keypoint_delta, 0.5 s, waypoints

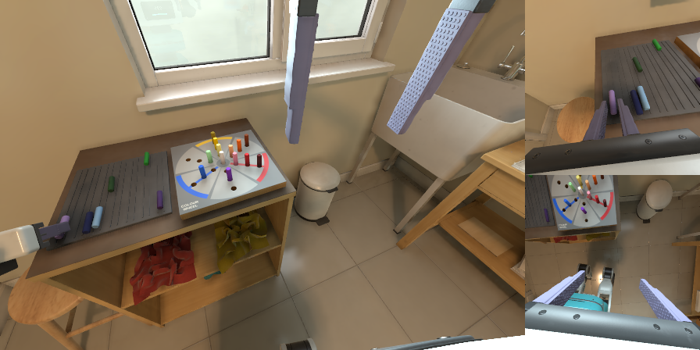R 105 126 210, 0 100 0, 99 0 15, 128. L -493 416 230, -26 71 65, 93 0 37, 24. Base. Camera 450, 0 71 70, 100 0 0

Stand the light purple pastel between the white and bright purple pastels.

R500500500 L500502500488500494514500505 B500500500
